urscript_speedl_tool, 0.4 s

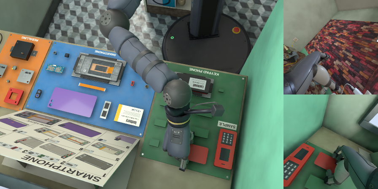R 41 800 116, 23 97 -7, -28 0 -96, 27, tips 16 18 107, 16 76 108, 6 44 69, -10 41 61, -21 40 55. L 522 519 314, -40 -5 -91, -86 36 36, 96, tips 15 12 123, 21 -106 124, 4 -106 125, -13 -107 122, -28 -104 102. Camera 804, -12 93 36, 99 13 0

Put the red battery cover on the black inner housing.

speedl(in_tool([0.011, -0.013, -0.056, 0.00, 0.00, 0.00]), a=5) # right
rq_move(224) # right
set_thumb([0.000, 0.000, 0.000]) # right
set_index([0.000, 0.000, 0.000]) # right
set_middle([0.000, 0.000, 0.000]) # right
set_ring([0.000, 0.000, 0.000]) # right
set_little([0.000, 0.000, 0.000]) # right
speedl(in_tool([0.000, 0.000, 0.000, 0.00, 0.00, 0.00]), a=5) # left
rq_move(0) # left
set_thumb([0.000, 0.000, 0.000]) # left
set_index([0.000, 0.000, 0.000]) # left
set_middle([0.000, 0.000, 0.000]) # left
set_ring([0.000, 0.000, 0.000]) # left
set_little([0.000, 0.000, 0.000]) # left
